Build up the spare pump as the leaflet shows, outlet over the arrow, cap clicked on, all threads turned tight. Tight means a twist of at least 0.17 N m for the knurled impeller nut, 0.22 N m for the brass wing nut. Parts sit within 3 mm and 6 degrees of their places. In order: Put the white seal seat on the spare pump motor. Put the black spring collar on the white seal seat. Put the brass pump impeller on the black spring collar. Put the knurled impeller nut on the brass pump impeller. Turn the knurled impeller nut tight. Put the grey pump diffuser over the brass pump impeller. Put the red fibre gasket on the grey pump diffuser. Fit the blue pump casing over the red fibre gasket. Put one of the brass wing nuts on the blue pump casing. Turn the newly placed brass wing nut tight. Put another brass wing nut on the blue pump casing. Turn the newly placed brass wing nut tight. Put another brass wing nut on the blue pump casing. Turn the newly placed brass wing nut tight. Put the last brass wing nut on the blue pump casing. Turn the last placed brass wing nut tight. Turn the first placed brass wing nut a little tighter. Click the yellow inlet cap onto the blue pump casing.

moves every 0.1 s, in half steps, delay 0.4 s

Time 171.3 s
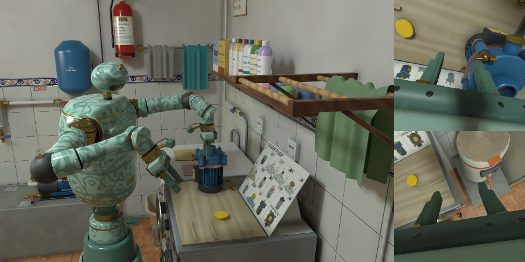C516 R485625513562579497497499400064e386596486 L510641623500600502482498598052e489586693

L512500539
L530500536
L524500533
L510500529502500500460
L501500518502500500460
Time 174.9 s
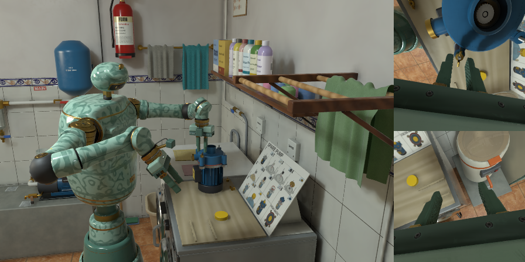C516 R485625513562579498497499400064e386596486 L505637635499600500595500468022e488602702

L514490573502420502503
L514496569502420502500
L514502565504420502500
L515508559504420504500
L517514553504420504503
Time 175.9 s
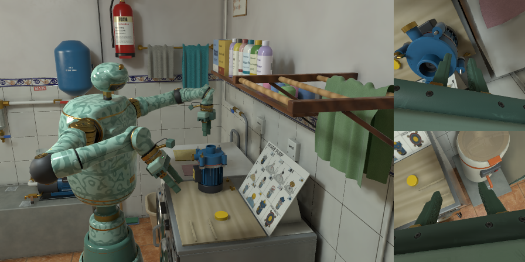C516 R485625513562579497497499400064e386597486 L513629672499600501544499590028e473587731

L527548522498420506504
L527556514498420506500
L530564504496420506503
L534572494494422506500
L539578486492424506500
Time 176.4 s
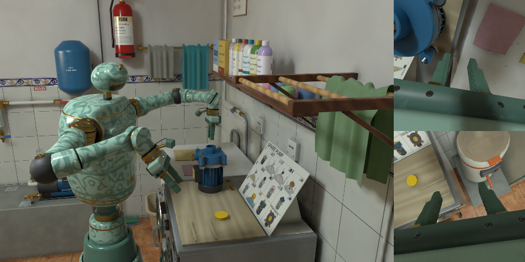C516 R485625513562579497497499400064e386597486 L518638682493600499470499595031e471588734

L541584476490430503500
L544586470490438501500
L542584466488448499500
L540576464488460499500
L534558472490476499500
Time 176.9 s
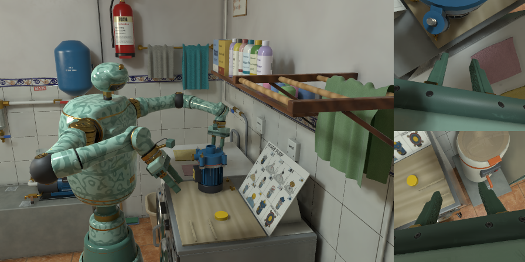C516 R485625513562579497497499400064e386597486 L527657683491599489412497548038e474594731

L525538479492488498500
L513518487
L502506494
hold
hold
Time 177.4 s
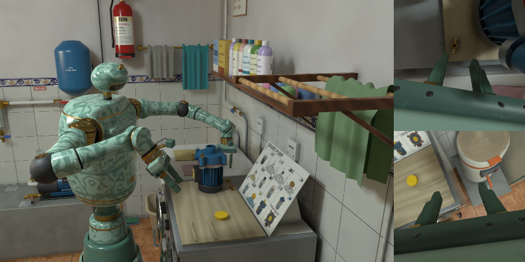C516 R485625513562579497497499400064e386597486 L538678675496597478400497506038e479605722

L500516496
L501532490
L499542488
L499544488498500498500
L499538490
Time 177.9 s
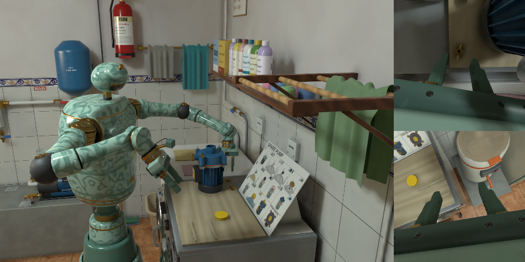C516 R485625513562579497497499400064e386597486 L540681673498597476400499504038e480607720

L498526492
L498512496
hold
hold
hold
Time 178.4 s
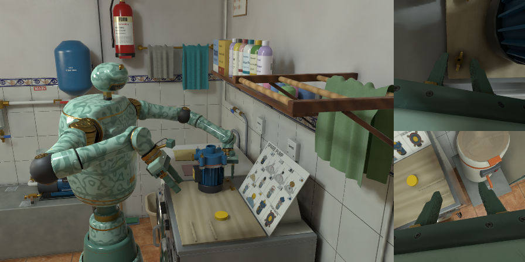C516 R485625513562579497497499400064e386597486 L540692671498597475400499504038e481612716

L500500500500500500462
hold
hold
hold
hold
hold
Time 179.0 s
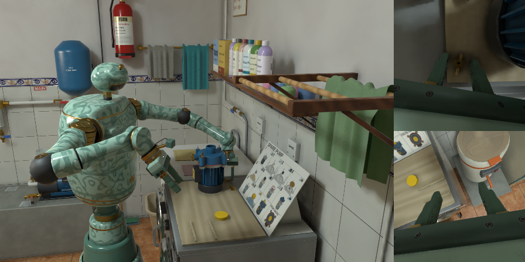C516 R485625513562579497497499400064e386597486 L540693670499597475400500504036e481613716

L500476506
L499450514502502500500
L493428522506506500500
L482416529512512501500
L468410536514524501500
L456414542512538501500
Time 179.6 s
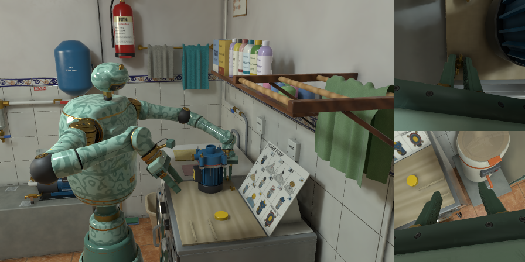C516 R485625513562579497497499400064e386597486 L540690671499597476400500504014e481612717

L449416543510552501500
L446418539508562500500
L446422529506570500500
L449430519504578500500
L456440508504582500500
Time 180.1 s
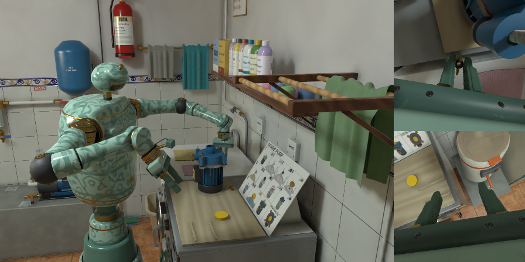C516 R485625513562579498497499400064e386597486 L532667680496599486404500527014e477601727

L464448500502582500500
L470458494502582502500
L474464491500584502500
L481470485500584502500
L485474483500582502500
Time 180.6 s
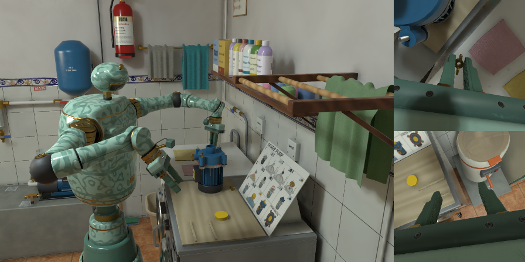C516 R485625513562579497497499400064e386597486 L520648686490599495444499583014e470593735

L487480481502582504500
L491482481502582502500
L495486478502580502500
L497488478502580502500
L499490478502580502500
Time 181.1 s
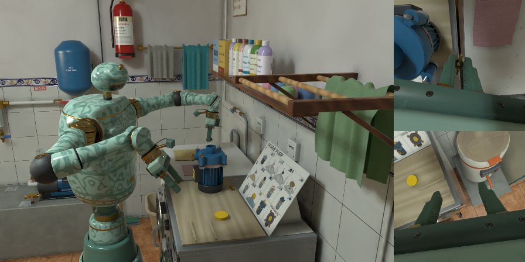C516 R485625513562579497497499400064e386597486 L514639682488599504519499598014e471591734

L503492478502580502500
L507494480502582502500
L509494478504582502500
L511496479504580500500e513500479
L513498479504580500500e509498484
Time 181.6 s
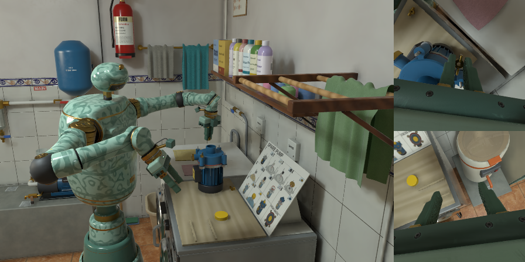C516 R485625513562579497497499400064e386597486 L514636676491599514583500556014e476591728

L517500479504582498500e509504484
L523502479504580498500e509518484
L531504482506580496500
L539506486506576494500
L540508496506556494500
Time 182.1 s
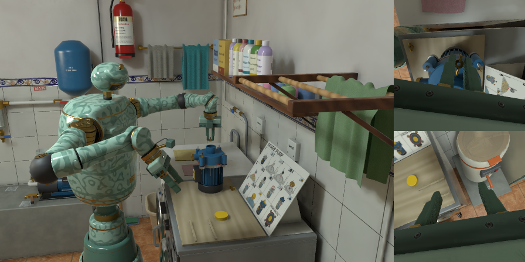C516 R485625513562579497497499400064e386596486 L517635670502598520598501482014e480592722

L540508504506534494500
L524506505504516494500
L508502502
hold
hold
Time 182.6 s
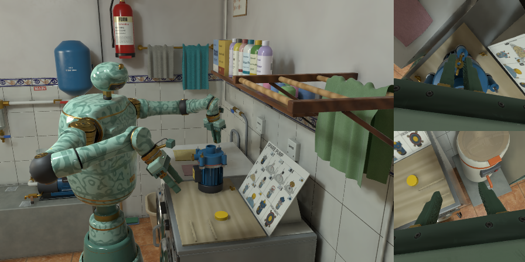C516 R485625513562579497497499400064e386596486 L527637667517597519568503426014e482601718

hold
L498502500498502502500
hold
L498504502
L498508500
L500510500
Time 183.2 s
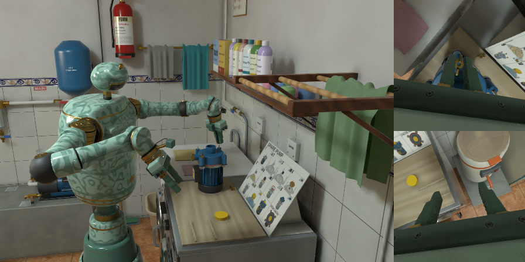C516 R485625513562579497497499400064e386596486 L529638667520596519565502424014e482603717

L500508500
L500508500
L498508500
L498508502
L498508500
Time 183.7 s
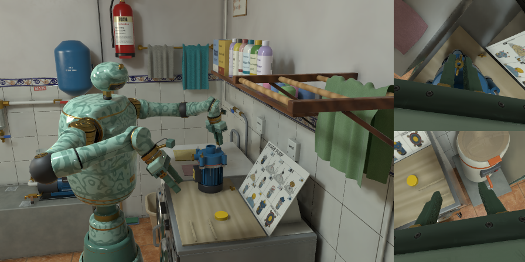C516 R485625513562579497497499400064e386596486 L529639667519596518564502423014e482605717

L500508500
L500508500
hold
hold
R500500500
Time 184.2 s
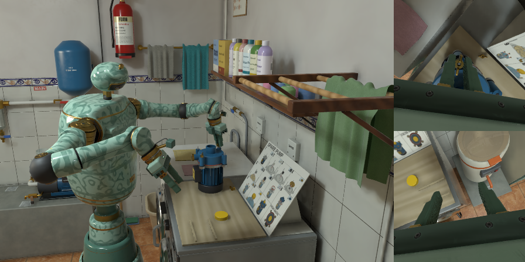C516 R485625513562579497497499400064e386596486 L529642667519596518564502423014e481606717

hold
L500500500
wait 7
L500500500500500500537
hold
hold
hold
hold
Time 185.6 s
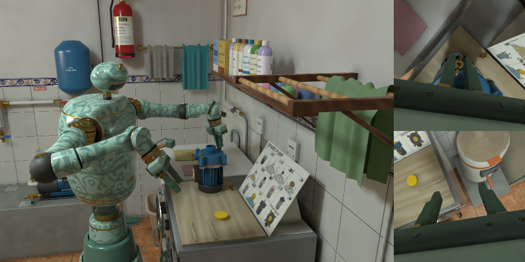C516 R485625513562579497497499400064e386596486 L529643667519596518564502423014e481607717

L496496500494500508500
L494492498483500517500
L496490496479500523500
L494492496476502527500
L476492499483500519500
L452496505494500508500
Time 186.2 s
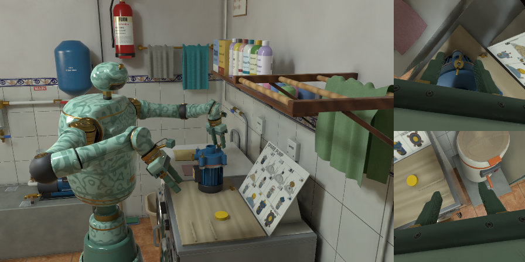C516 R485625513562579497497499400064e386596486 L529643667517597517564502423051e481607717

L445498515
L456500526
L482500537
L505500546500500502500
L526502542
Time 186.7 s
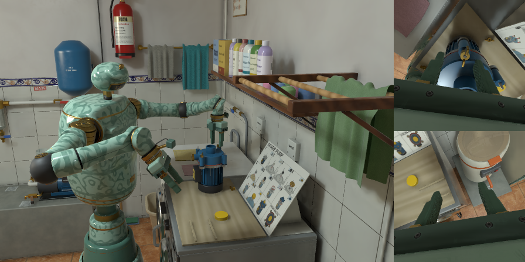C516 R485626513562579498497499400064e386596486 L523641667499600501563501423051e480605721

L542502528
L546500507
L537500482
L516498465
L493498454
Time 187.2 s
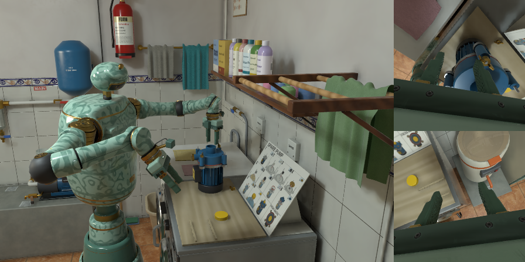C516 R485625513562579498497499400064e386596486 L520641676499600500563501422051e475605728

L472498458e505504490
L454500469
L452500491
L461500518
L482500537
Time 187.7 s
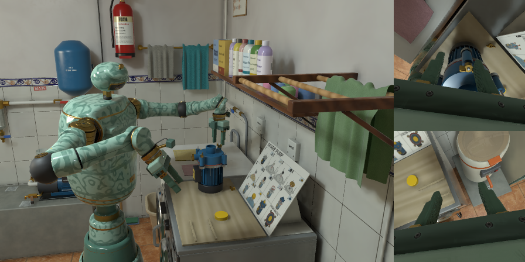C516 R485625514562579497497499400064e386596486 L527641672499600501563502423051e479605721

L505500546
L528500540
L543500526
L546500507
L537500482
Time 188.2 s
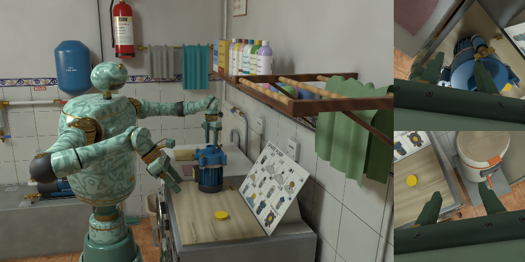C516 R485626513562579498497499400064e386596486 L518641671499600501563501422052e476605727

L516498465
L492498456
L470500458
L454500469
L450498491
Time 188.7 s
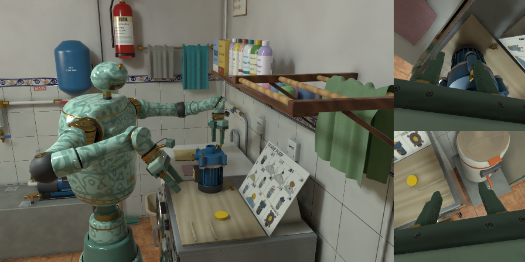C516 R485625514562579497497499400064e386596486 L527641676498600501563502422051e478606724

L461498518
L482500537e480506529
L505500546
L528500542
L542500528
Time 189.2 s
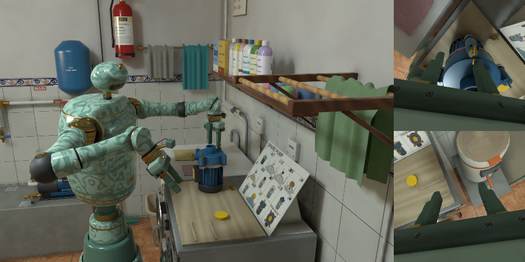C516 R485626513562579498497499400064e386596486 L520641668499600501563501423052e478605723

L546500507
L537500482
L516500463
L493500454
L472498458
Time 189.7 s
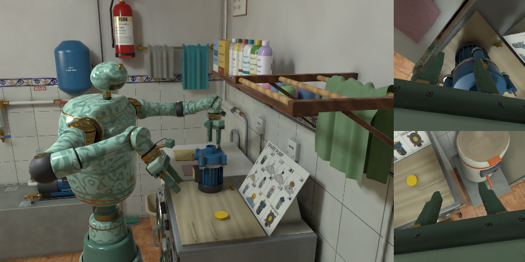C516 R485625513562579497497499400064e386596486 L523641677498600500563501422051e475606727

L454498469
L450498493
L461500518
L482500537
L505500546
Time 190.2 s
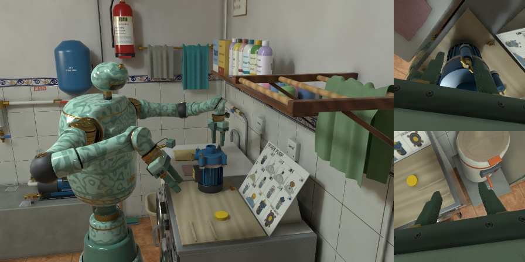C516 R485626514562579497497499400064e386596486 L526642669499600501563502423052e480606721

L526500540
L542500528
L548500509
L539500482
L516500465e520506467
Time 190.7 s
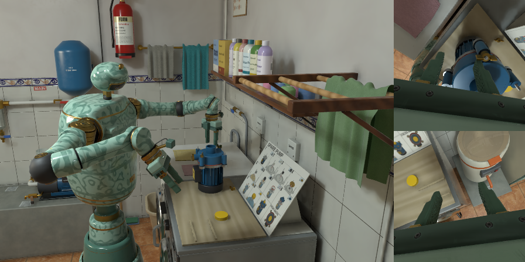C516 R485625513562579498497499400064e386596486 L519642674499600501563501422052e475605728

L493500454e513504477
L491500455e511504479
L502498464500500500460
L507498478500500500460
L504500492498500500460
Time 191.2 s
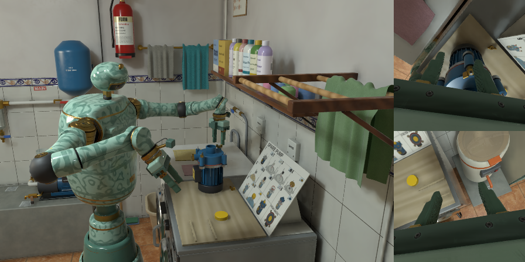C516 R485625514562579497497499400064e386596486 L528642674498600501563502422051e479606722

L500500504498500500485
hold
hold
hold
L500500500500526498500
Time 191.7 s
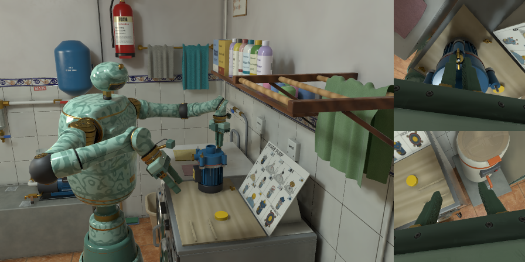C516 R485626513562579498497499400064e386596486 L528642666499600501563502423011e481606717

L500500500500566498500
L500500500500592500500e500512496
L500500500498600500500e500504500
L500500500498600498500
L500500498498600498500e500506498
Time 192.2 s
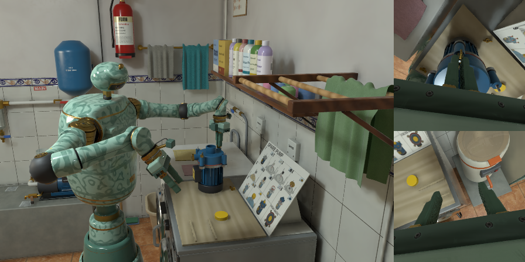C516 R485625513562579497497499400064e386596486 L528642666499600501557501418005e481607717

L500500498498600500500e500498500
L498500498498602500500e500498500
L498500496498602500500e500502500
L498500496498600500500e500502500
L498500496498600500500
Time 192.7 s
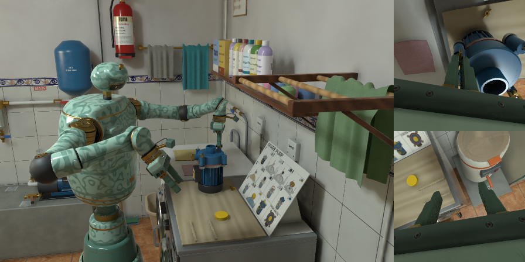C516 R485625513562579497497499400064e386596486 L528642667499600501471501404005e481609717

L498500496498600500500
L498500496498576500500
L498500496498536500500
hold
hold
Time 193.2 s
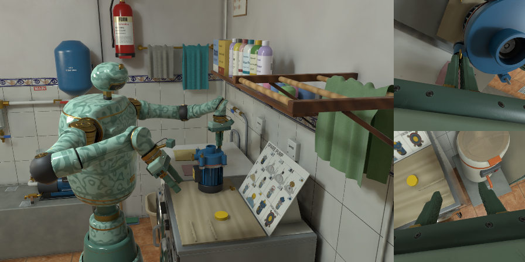C516 R485625514562579497497499400064e386596486 L528642667499600502405500467005e481609716

L500500500500500500500
hold
hold
hold
L500500500500500500500
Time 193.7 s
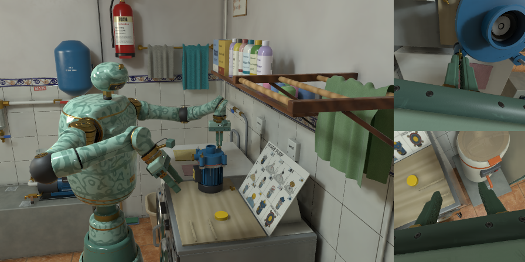C516 R485625514562579497497499400064e386596486 L528642667499600502400499500005e481611715

hold
hold
hold
L500500500500502500517
hold
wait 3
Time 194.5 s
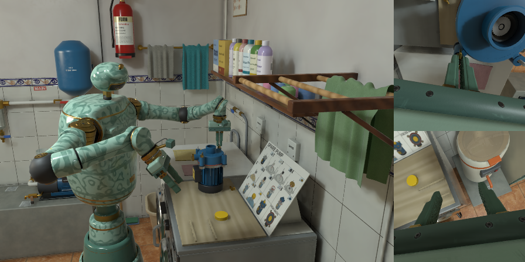C516 R485625513562579497497499400064e386596486 L528642667499600502400499499005e481611715

L498484504
L495466510498496500500
L490460535494480500500
L484466565486462499500
L481474583478446497500
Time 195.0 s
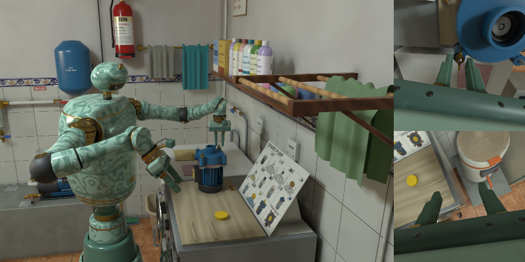C516 R485625513562579497497499400064e386596486 L528642667499600502400499500022e481612715

L479480589472436492500
L481482585471432488500
L484482577471432484500
L484480571473432478500
L484480569475430475500
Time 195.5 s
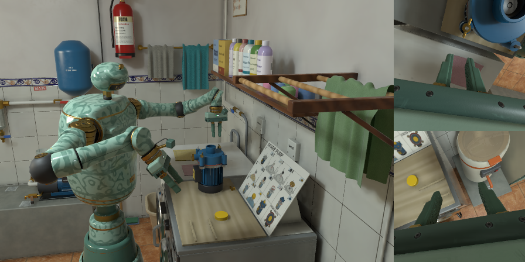C516 R485625513562579498497499400064e386596486 L525633682504599489406500467022e474607728

L484478567478432471500
L486476565482436467500
L487482555488454471500
L487494545491476481500
L494500532495490490500
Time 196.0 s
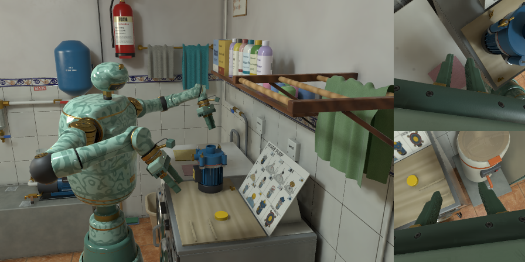C516 R485625514562579498497499400064e386596486 L520629702536591477447500415022e447603752

hold
hold
hold
hold
B500500504
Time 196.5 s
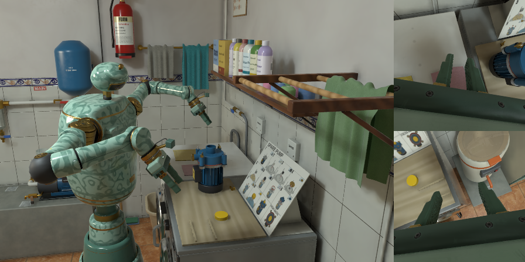C516 R485625513562579497497499400064e386596486 L518626715558580484474500403022e422579758

B500500513
B500501524
B500501535
B500501546
B500502555
B500502563
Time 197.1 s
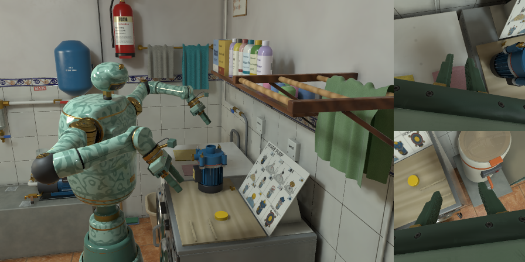C516 R487625515562579499499499400064e388596486 L516626717558580485475499403022e419579759

B500502569
B500502574
B500502576
B500502577
B500503576
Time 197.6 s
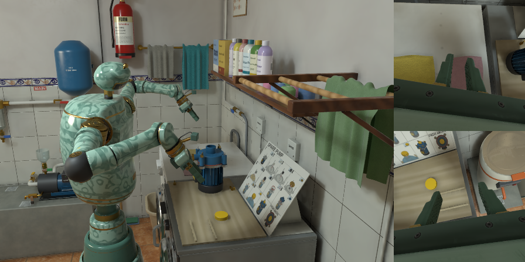C516 R506625536561579510517499401064e414596490 L497626740560580496494499400022e395579764

B500503573
B500502568
B499501562
B499501554
B500502545
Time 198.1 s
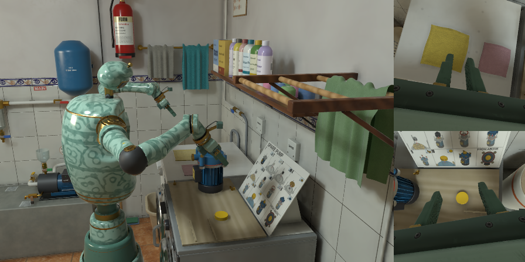C516 R527626576555579527545499410064e452596505 L460626768559580513522499403022e355579762

B501501534
B500501523
B500501511
hold
hold
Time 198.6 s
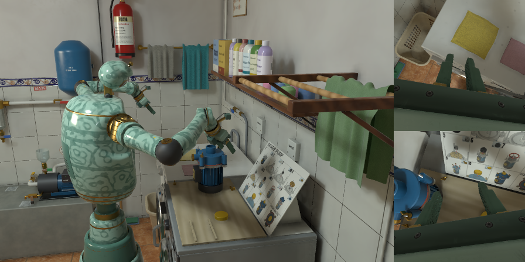C516 R534625609548579539563499423064e478596523 L427626782555580526543499410022e326579752

hold
hold
hold
R510508503494512508500
R522522505487528515500
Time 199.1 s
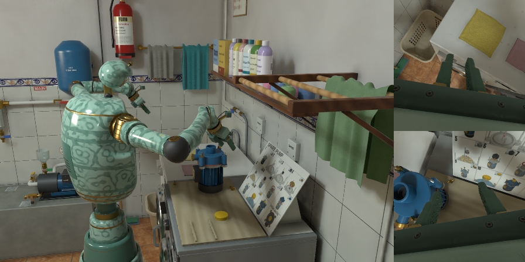C516 R535625616547579541567499425064e482596527 L420626784553580528547499412022e321579750

R530550510485542525500
R530574510482552533489
R528588510482558537500
R523590511486560541491
R517590513492562544500
